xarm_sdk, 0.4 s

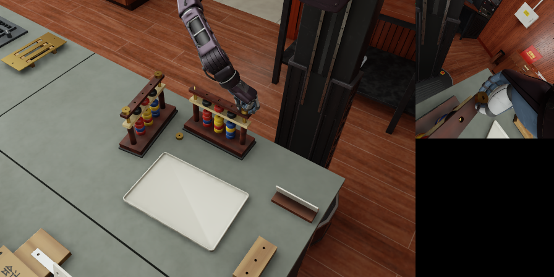R 326 -86 195, 0 -1 -100, -35 94 -1, 20, tips 12 23 104, 20 55 105, 5 56 105, -8 34 49, -18 34 44. Base. Camera 1102 362 1061, -52 -41 -75, -60 80 -1
arm.set_servo_cartesian([325.7, -86.3, 195.4, -179.4, -0.3, -159.3])
arm.set_gripper_position(211)
arm.move_thumb(12.5, 23.2, 103.9)
arm.move_index(19.8, 55.3, 104.7)
arm.move_middle(4.8, 56.4, 104.7)
arm.move_ring(-7.9, 33.9, 48.7)
arm.move_little(-17.7, 34.0, 43.9)
base.move(0.0, 0.0, 0.0)

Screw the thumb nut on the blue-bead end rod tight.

arm.set_servo_cartesian([324.6, -85.3, 195.6, -179.7, 0.3, -207.4])
arm.set_gripper_position(54)
arm.move_thumb(14.2, 36.0, 101.1)
arm.move_index(18.7, 48.4, 103.9)
arm.move_middle(4.8, 48.5, 102.9)
arm.move_ring(-8.9, 35.4, 47.2)
arm.move_little(-17.6, 34.6, 42.9)
